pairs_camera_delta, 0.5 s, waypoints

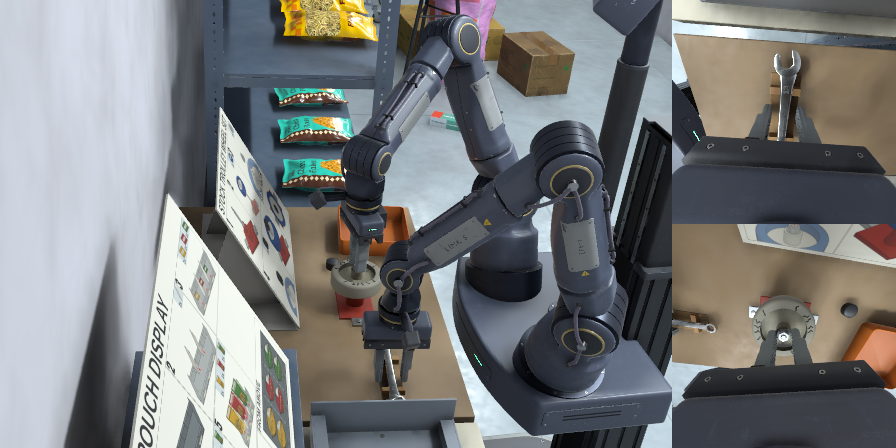R 42 72 1653, -6 85 52, -32 -51 80, 21. L 96 259 1504, -6 85 52, -100 -1 -9, 34. Camera 1025, 6 -85 -52

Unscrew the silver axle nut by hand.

R: position x=+0 y=+0 z=-1 rotation rx=-3.7 ry=+56.1 rz=+34.4 | L: position x=+0 y=-1 z=+0 rotation rx=-0.1 ry=+0.0 rz=+0.0
